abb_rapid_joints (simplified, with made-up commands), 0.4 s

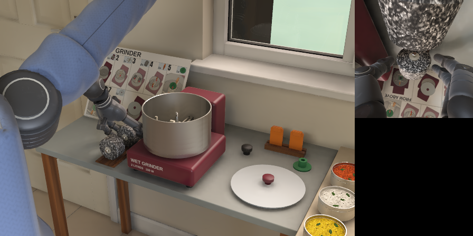R joints -44 128 10 125 -59 -25 111, 591 -616 54, 20 -46 -86, 82 56 -11, 97, tips 0 -60 177, 15 59 178, -15 59 178. Torso joints 595. Base. Camera -814 -158 867, 81 -38 -46, -43 -90 -2
MoveAbsJ [-43.9,128.4,9.6,124.9,-58.7,-24.5,111.4], v10, fine, tool0;
g_MoveTo 96.6;
Set_thumb [0.0,-60.2,176.8];
Set_index [15.2,58.9,178.3];
Set_middle [-15.2,58.9,178.1];
Set_torso [595.1];
Set_base [0.0,0.0,0.0];

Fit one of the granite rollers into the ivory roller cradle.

MoveAbsJ [-43.9,128.4,9.6,124.9,-58.7,-24.5,111.3], v10, fine, tool0;
g_MoveTo 69.7;
Set_thumb [0.0,-48.4,176.9];
Set_index [15.2,45.9,178.3];
Set_middle [-15.2,45.8,178.1];
